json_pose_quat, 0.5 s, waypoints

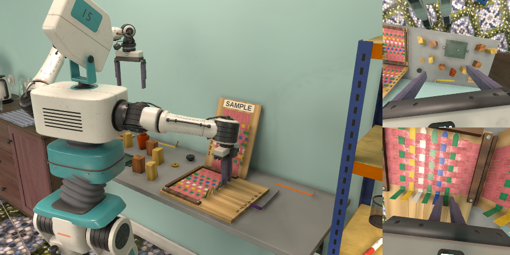R 383 -472 46, 0 -2 -100, 96 -28 1, 21. L 504 66 407, 0 0 -100, 0 100 0, 128. Base. Camera -1012 -879 816, 87 36 -34, 38 -93 -1
{"right": {"position": [0.383, -0.472, 0.046], "rotation": [0.009, 0.800, 0.600, -0.004], "gripper": 0.021}, "left": {"position": [0.504, 0.066, 0.407], "rotation": [0.000, 0.001, -1.000, 0.000], "gripper": 0.128}, "base": [0.000, 0.000, 0.000]}

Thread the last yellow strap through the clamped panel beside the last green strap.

{"right": {"position": [0.391, -0.463, 0.084], "rotation": [0.010, 0.811, 0.586, 0.001]}}
